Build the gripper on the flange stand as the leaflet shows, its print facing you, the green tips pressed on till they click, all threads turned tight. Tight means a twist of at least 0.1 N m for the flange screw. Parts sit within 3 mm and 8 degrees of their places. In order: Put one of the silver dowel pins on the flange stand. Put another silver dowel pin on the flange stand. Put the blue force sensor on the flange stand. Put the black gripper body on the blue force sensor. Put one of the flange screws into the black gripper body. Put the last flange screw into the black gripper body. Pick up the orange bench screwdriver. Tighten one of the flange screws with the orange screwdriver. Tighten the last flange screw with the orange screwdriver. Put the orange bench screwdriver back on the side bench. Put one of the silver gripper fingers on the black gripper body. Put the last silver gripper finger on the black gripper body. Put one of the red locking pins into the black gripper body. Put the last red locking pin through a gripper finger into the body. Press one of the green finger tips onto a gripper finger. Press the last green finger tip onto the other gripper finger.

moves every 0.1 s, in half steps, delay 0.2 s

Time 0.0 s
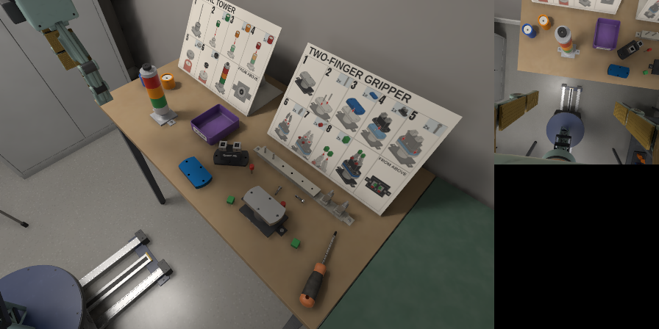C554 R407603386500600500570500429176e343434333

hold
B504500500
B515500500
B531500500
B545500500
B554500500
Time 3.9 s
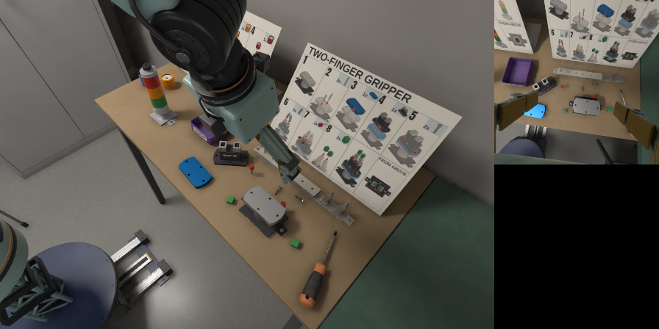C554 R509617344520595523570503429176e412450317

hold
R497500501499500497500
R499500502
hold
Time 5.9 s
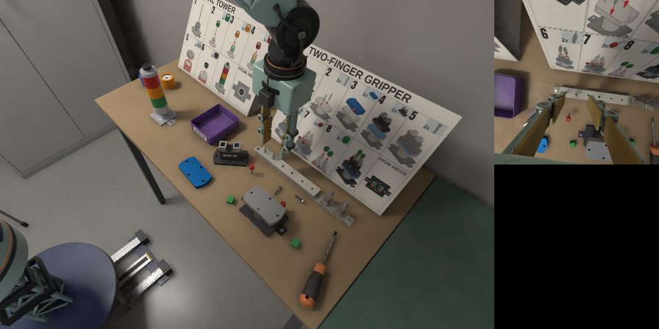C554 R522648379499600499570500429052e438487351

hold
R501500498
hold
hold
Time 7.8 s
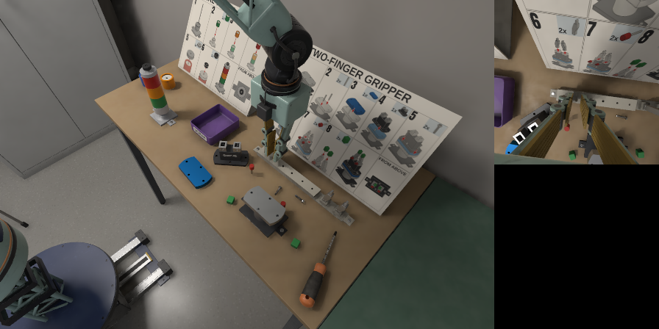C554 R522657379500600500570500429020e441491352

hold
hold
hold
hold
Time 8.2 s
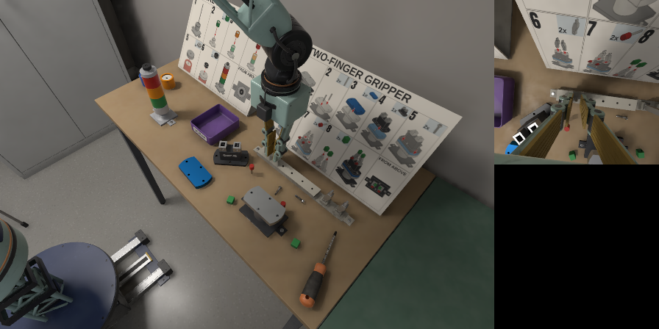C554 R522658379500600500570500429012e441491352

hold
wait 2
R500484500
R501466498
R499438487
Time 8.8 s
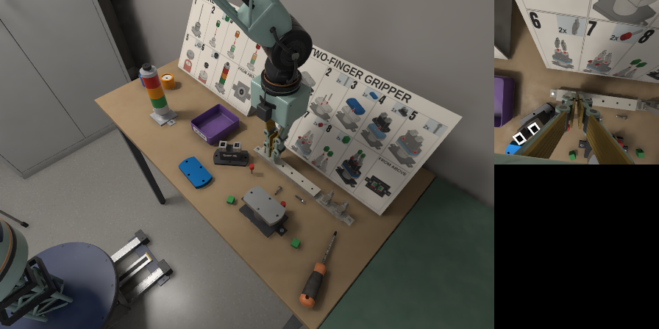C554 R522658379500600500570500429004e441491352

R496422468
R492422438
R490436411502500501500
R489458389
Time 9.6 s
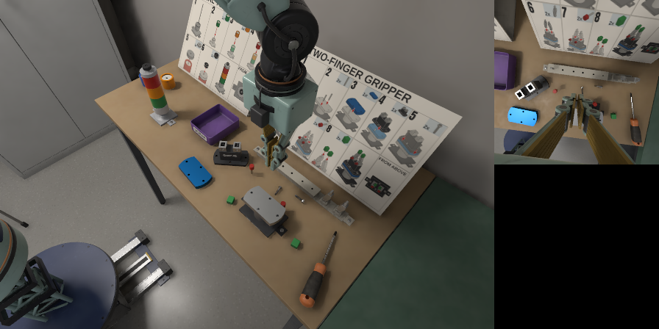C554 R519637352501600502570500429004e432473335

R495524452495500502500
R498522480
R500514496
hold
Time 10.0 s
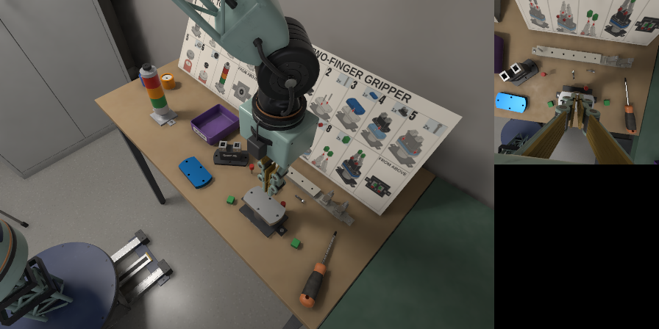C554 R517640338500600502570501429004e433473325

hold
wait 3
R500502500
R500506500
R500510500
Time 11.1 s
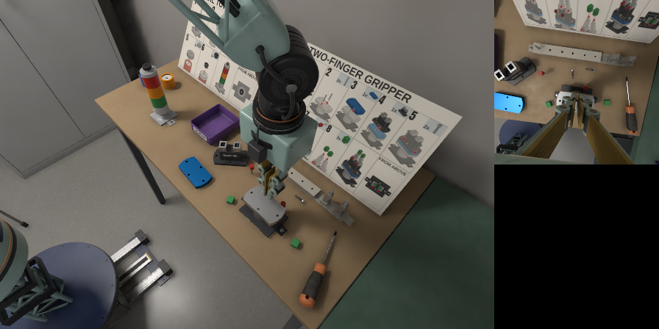C554 R517643337500600500570500429004e435475326

hold
hold
hold
hold
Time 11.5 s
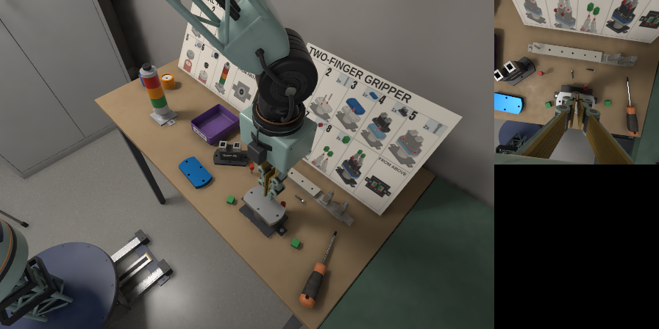C554 R517644338500600500570500429004e435475326

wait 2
R500502500
R500504500
hold
R500504500
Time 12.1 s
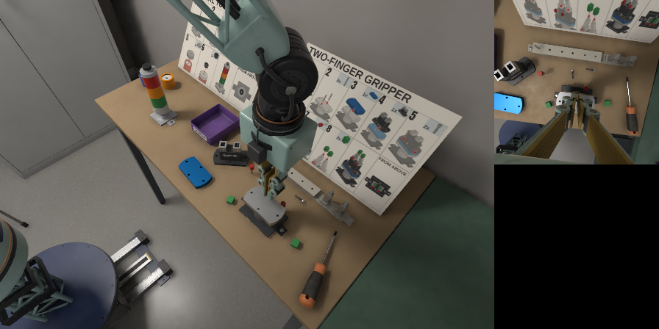C554 R517644338500600500570500429004e435475326

R500504500
R500504500
hold
R500500500
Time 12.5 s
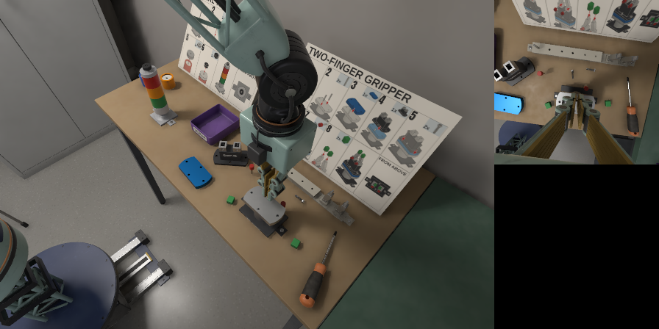C554 R517645338500600500570500429004e436476326

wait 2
R500502500
R500506500
R500508500
R500506500
hold
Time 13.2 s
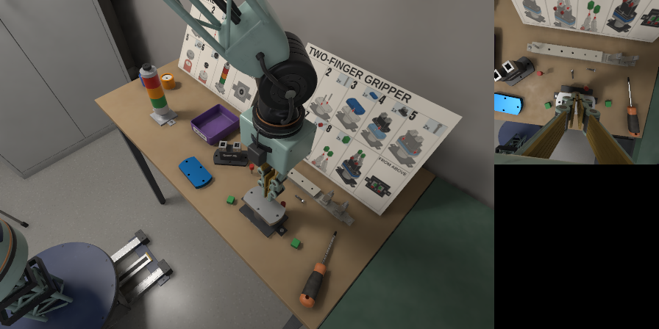C554 R517646338500600500570500429004e436476326

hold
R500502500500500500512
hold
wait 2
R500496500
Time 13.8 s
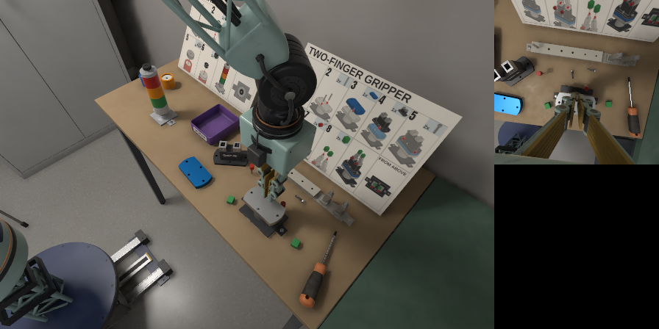C554 R517646338500600500570500429012e436476326

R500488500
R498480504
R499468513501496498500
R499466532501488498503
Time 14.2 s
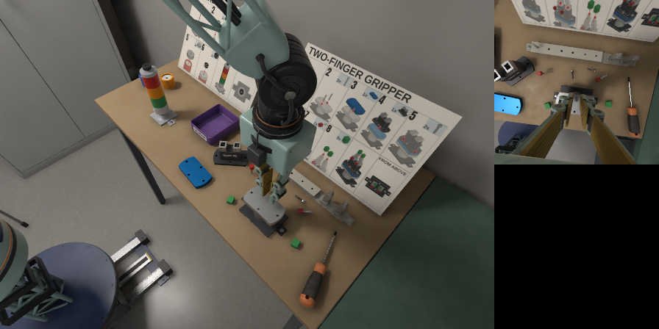C554 R517646338500600500570500429018e436476326

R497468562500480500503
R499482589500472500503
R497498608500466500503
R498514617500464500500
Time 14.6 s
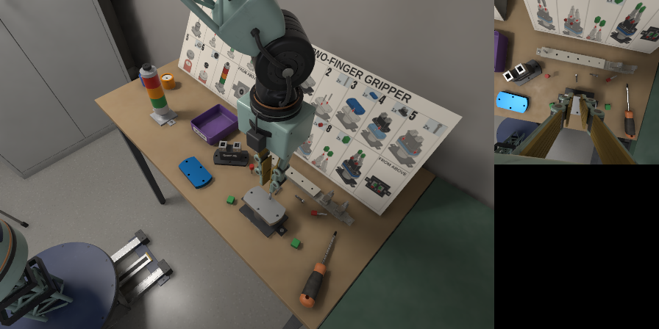C554 R517639344501600501575499434018e432472330

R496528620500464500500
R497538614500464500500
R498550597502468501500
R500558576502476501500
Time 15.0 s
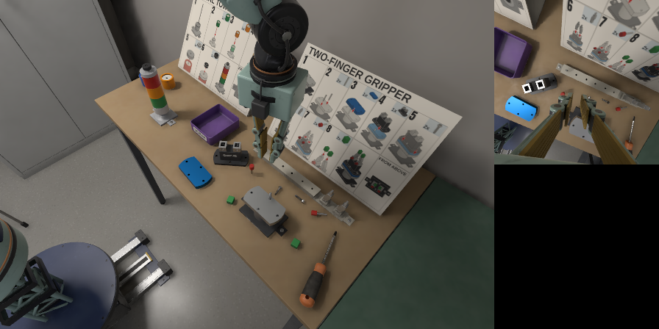C554 R516640364501600500588499452021e432476344

R499560548504486500500
R499552528504492500500
R499538508
R499524502503500499479
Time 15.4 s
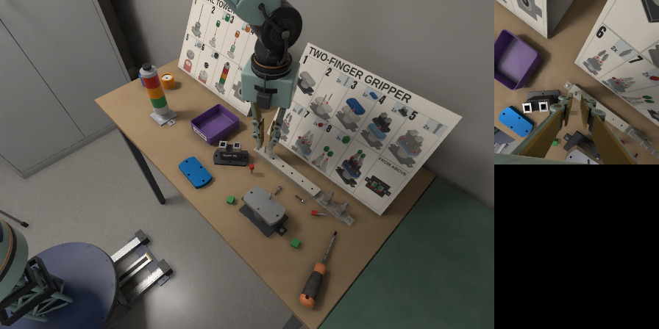C554 R516652384499600499596500472021e436486355

hold
hold
R500500500501500498500
hold
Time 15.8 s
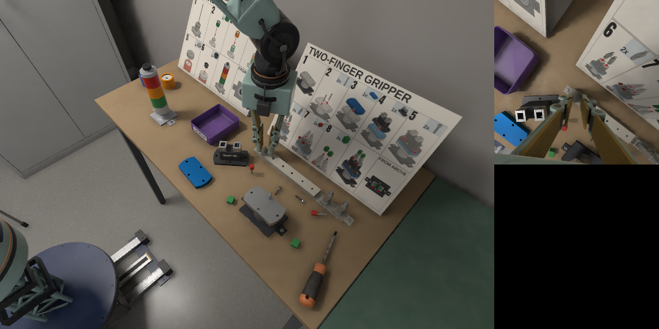C554 R516658385500600500596500473020e438489356

hold
hold
hold
hold
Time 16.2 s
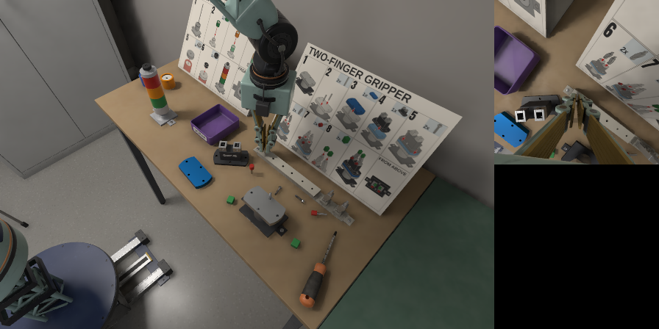C554 R516657385500600500596500473004e438489356

R500484500
R500464496
R498434484
R497416466
R493410436501500498500
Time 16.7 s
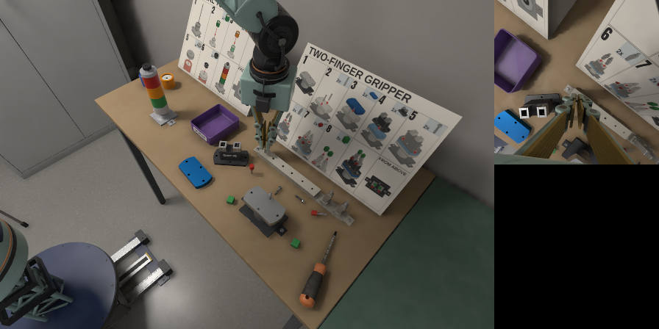C554 R515653385501600500596499473004e436487356

R489420408
R487442388500498500500
R487460379
R486484374499500502500
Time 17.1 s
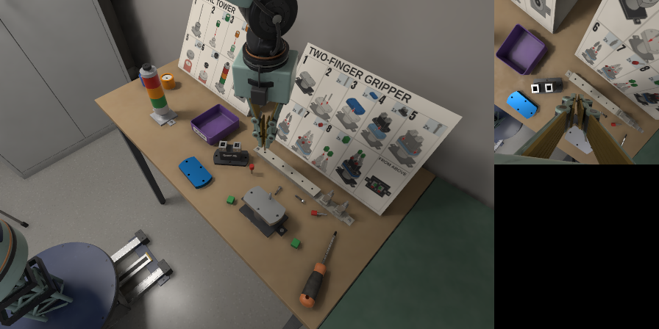C554 R514637373503600501596497473004e429473346

R486502374
R488524382496502505500
R490536396
R491542424496500505500
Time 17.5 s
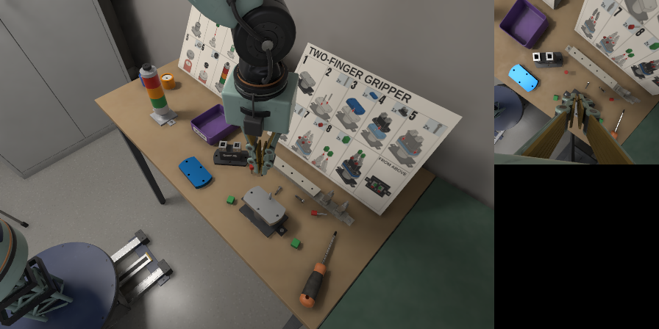C554 R511633345503600503596498474004e426465330

R493538449497500503500
R497528477
R499518493
hold
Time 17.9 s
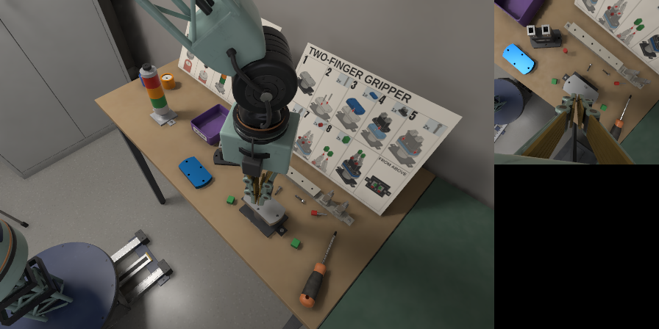C554 R510640331500600502596500473004e430468321

hold
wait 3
R501500503
hold
hold
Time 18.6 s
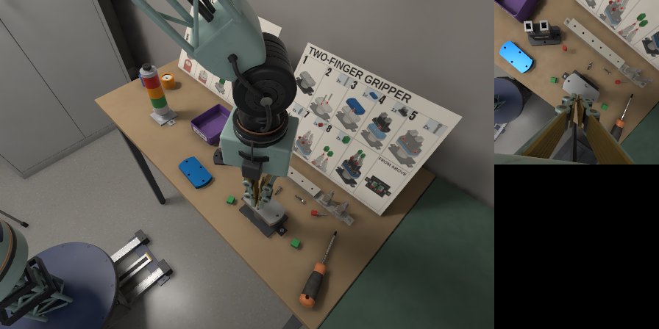C554 R510642330500600501596500473004e431469321

hold
R500502500
R501506498498500499500
R501510498
R500510500
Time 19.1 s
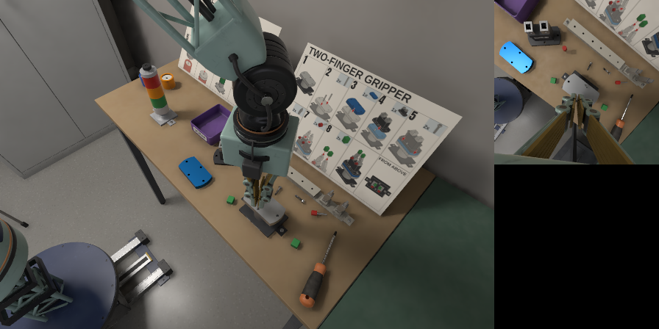C554 R510642331500600501596500473004e431469322

R500510500
R500510500
R500514500
R500500500
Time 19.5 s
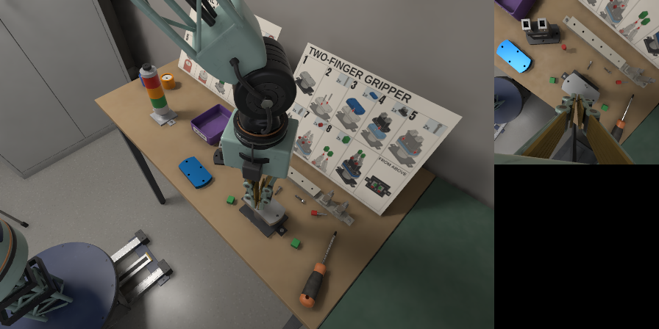C554 R510644330501600500596499473004e432470322

hold
hold
hold
hold
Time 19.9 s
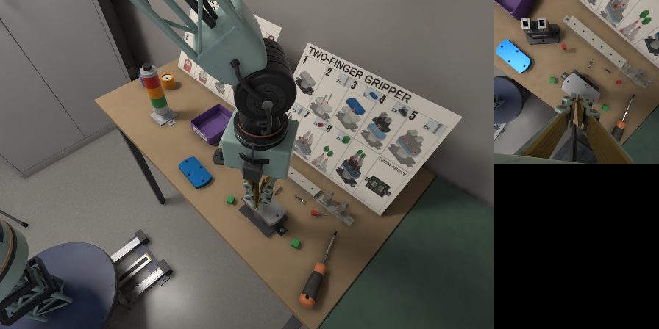C554 R510644330501600500596499473004e432470322

hold
hold
R500502500
R500504500
R500506500
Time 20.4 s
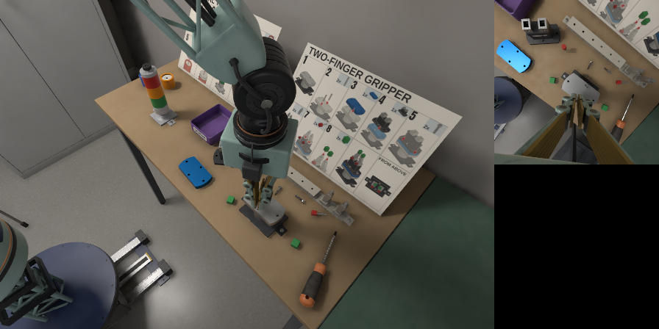C554 R510644330501600500596499473004e432470322

hold
R500504500
hold
hold
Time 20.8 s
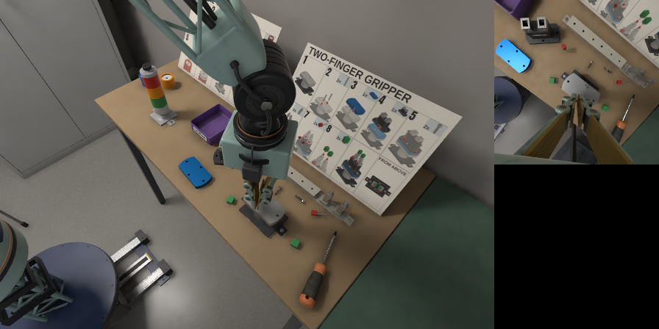C554 R510645330501600500596499473004e432471322

hold
R500502500
R500504500
R502506501
R500506500
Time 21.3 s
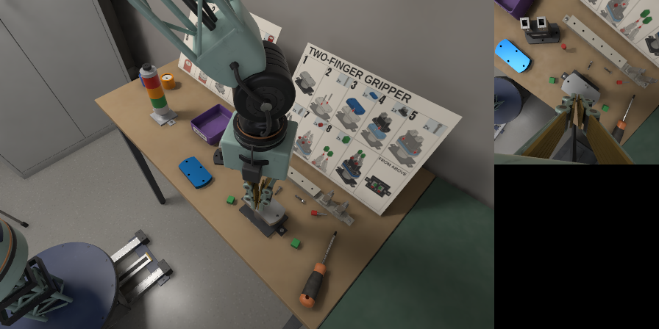C554 R510645330501600500596499473004e432471322

R500506500
hold
hold
R500502500499500502512
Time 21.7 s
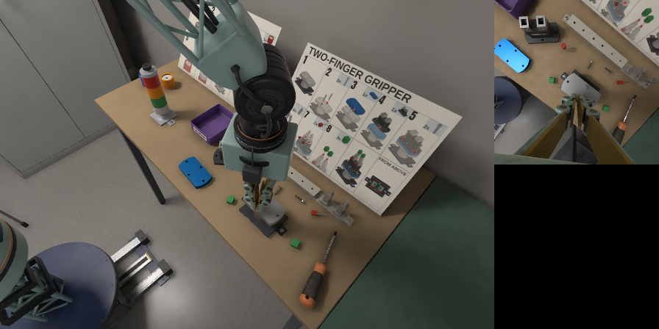C554 R510646330501600500596499473004e433472322

hold
R500502500500500500500
hold
hold
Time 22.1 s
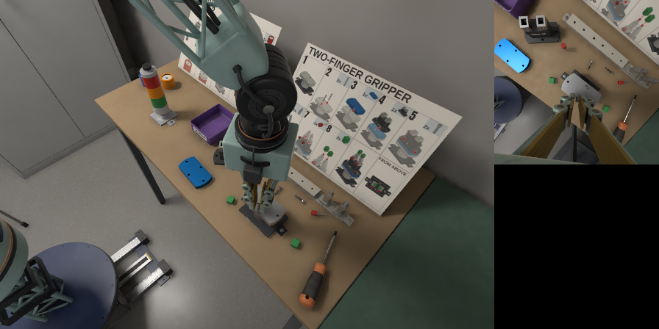C554 R510646330500600500596500473012e433472322

hold
R500496500
R500490500
R496476505500498500500
R489464510500492500500
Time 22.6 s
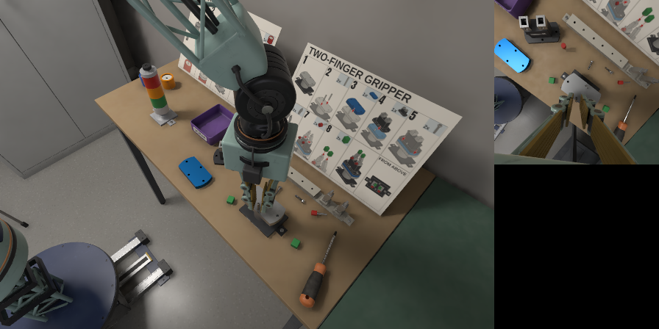C554 R510646330500600500596500473018e433472322

R470456524501482498540
R450458540499472497540
R431468555499462497540
R419482567499454497540
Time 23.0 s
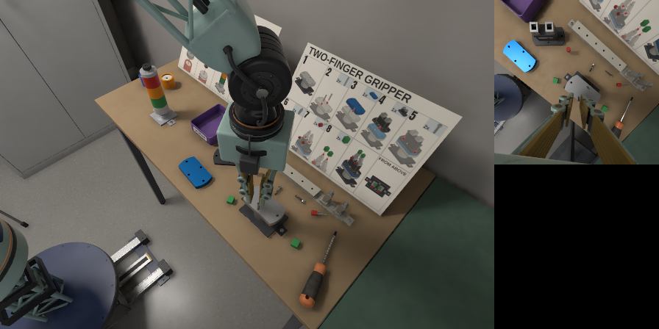C554 R507639333501600500598499479018e428466323

R411498571500448500540
R408512572499446502534
R410528572500446504500
R410544572500446504500
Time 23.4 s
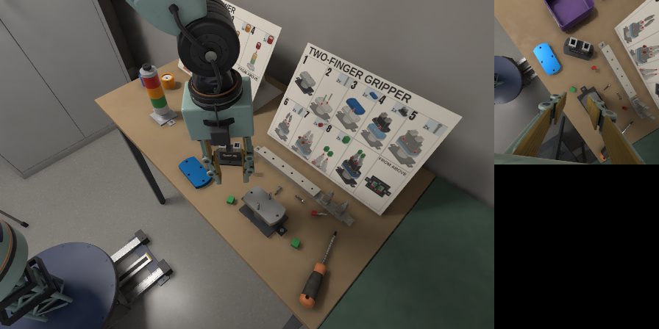C554 R493635344504600500600496506054e417457331

R416556569499448506500
R424564561499454508500
R440562548501464509500
R458552532501476507500
